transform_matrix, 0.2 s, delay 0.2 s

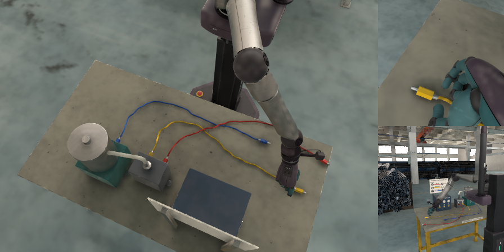R 501 467 33, -9 41 -91, 99 -1 -11, 16, tips 17 25 106, 17 68 107, 7 44 74, -10 40 66, -21 39 60. Base. Camera 904 217 1209, -37 -19 -91, -40 91 -3
matrix: 0.049 0.994 -0.095 0.501 0.914 -0.006 0.406 0.467 0.403 -0.107 -0.909 0.033; gripper: 0.016; thumb: 0.017 0.025 0.106; index: 0.017 0.068 0.107; middle: 0.007 0.044 0.074; ring: -0.010 0.040 0.066; little: -0.021 0.039 0.060
base: 0.000 0.000 0.000

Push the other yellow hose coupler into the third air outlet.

matrix: 0.058 0.994 -0.092 0.506 0.914 -0.015 0.405 0.487 0.401 -0.108 -0.910 -0.001; middle: 0.007 0.044 0.073
base: 0.000 0.000 0.001
